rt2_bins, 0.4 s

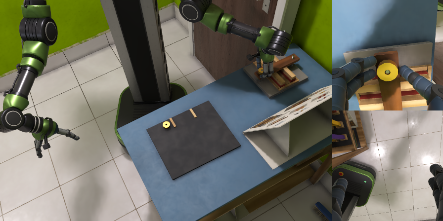R 599 -220 135, 2 0 -100, 45 -89 1, 126, tips 0 -75 146, 12 74 147, -12 74 147. L 208 601 84, 0 0 -100, -95 -30 0, 36, tips 0 27 145, 12 -26 147, -12 -26 147. Base. Camera 1111 340 1122, -55 -12 -82, -5 99 -11

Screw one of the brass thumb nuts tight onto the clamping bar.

0 128 127 128 128 128 128 0 128 128 128 128 128 128 128 128 128 126 128 128 128 128 128 201 128 125 128 128 132 128 128 132 128 128 128 128
